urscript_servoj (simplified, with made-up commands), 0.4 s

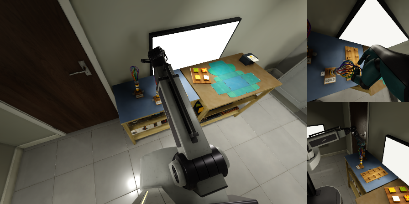R joints -12 100 49 -21 -78 32, 638 72 309, -14 -5 -99, 92 -37 -11, 0, tips 18 34 104, 18 61 104, 7 36 86, -9 31 78, -18 32 69. Torso joints 705. Base. Camera 24 166 892, 55 -4 -84, -8 -100 0
servoj([-0.2114, 1.7525, 0.049, -0.3701, -1.3530, 0.5627])
rq_move(255)
set_thumb([0.018, 0.034, 0.104])
set_index([0.018, 0.061, 0.104])
set_middle([0.007, 0.036, 0.086])
set_ring([-0.009, 0.031, 0.078])
set_little([-0.018, 0.032, 0.069])
set_torso([0.705])
set_base([0.000, 0.000, 0.0000])

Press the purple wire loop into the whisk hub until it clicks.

servoj([-0.2237, 1.7483, 0.040, -0.4087, -1.3122, 0.5875])
rq_move(254)
set_index([0.018, 0.061, 0.105])
set_middle([0.006, 0.036, 0.086])
set_little([-0.017, 0.032, 0.071])
set_base([0.000, 0.000, -0.0003])
